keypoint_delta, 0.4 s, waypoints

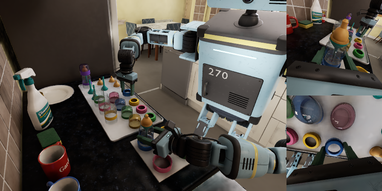R -86 475 830, 0 100 -1, -82 0 57, 56. L 14 450 468, -74 26 62, 64 0 77, 55. Base. Camera 516, 0 52 86, 100 -1 0

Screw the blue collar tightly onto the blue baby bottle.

R535425374499499513501499491 L500500500497499497504500505
